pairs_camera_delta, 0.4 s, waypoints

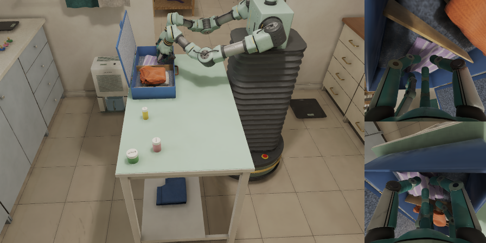R -147 -465 1977, -38 80 46, 73 57 -37, 22, tips 0 -19 147, 17 10 146, -17 10 147. L -143 -403 1904, -36 52 77, -40 66 -63, 22, tips 0 20 146, 16 -9 147, -17 -10 147. Base. Camera 1855, -1 -75 -66

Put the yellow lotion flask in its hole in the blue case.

R: position x=+3 y=-25 z=-18 rotation rx=-0.8 ry=+0.7 rz=-1.1 grip=+1 thumb thumb_x=+0 thumb_y=+0 thumb_z=+0 index index_x=+0 index_y=+0 index_z=+0 middle middle_x=+0 middle_y=+0 middle_z=+0 | L: position x=+4 y=-21 z=-22 rotation rx=+0.3 ry=+1.0 rz=-1.2 grip=-1 thumb thumb_x=+0 thumb_y=+0 thumb_z=+0 index index_x=+0 index_y=+0 index_z=+0 middle middle_x=+0 middle_y=+0 middle_z=+0 | base forward=+0 left=+0 turn_left=+0.0
